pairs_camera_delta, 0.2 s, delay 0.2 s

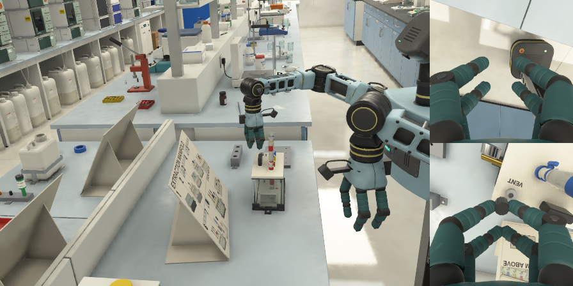R 149 5 1550, 7 91 40, 18 38 -91, 12, tips 19 -13 130, 19 15 131, -19 6 127, -19 -5 128. L 296 149 827, 8 92 39, -11 -38 92, 30, tips 19 23 131, 19 -23 131, -19 -23 131, -19 23 131. Base. Camera 798, -7 -92 -39

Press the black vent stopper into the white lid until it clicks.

R: position x=+6 y=+5 z=-12 rotation rx=-0.6 ry=+0.1 rz=-0.3 grip=-12 thumb thumb_x=+0 thumb_y=+16 thumb_z=-7 index index_x=+0 index_y=-26 index_z=-13 middle middle_x=+0 middle_y=-15 middle_z=-9 ring ring_x=+0 ring_y=+15 ring_z=-9 | L: position x=+0 y=+0 z=+0 rotation rx=+0.1 ry=+0.0 rz=+0.0 grip=+1 thumb thumb_x=+0 thumb_y=+0 thumb_z=+0 index index_x=+0 index_y=+0 index_z=+0 middle middle_x=+0 middle_y=+0 middle_z=+0 ring ring_x=+0 ring_y=+0 ring_z=+0 | base forward=+0 left=+0 turn_left=+0.0
